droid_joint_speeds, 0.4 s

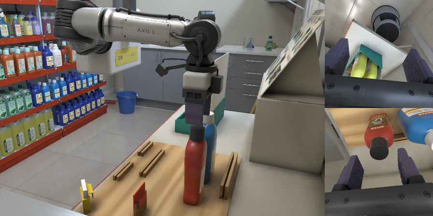R joints 114 59 -121 68 105 -85 5, 571 -543 241, 0 0 -100, 0 100 0, 60. L joints 86 71 -70 131 100 -103 -4, 369 320 268, 0 0 -100, 91 42 0, 94. Torso joints 363. Camera 716 -1134 461, -35 88 -32, 93 37 2

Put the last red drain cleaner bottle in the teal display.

[-0.05, 0.01, 0.01, 0.01, -0.01, 0.05, 0.00, 0.36, 0.00, 0.00, 0.00, 0.00, 0.00, 0.00, 0.00, 0.00, 0.000]
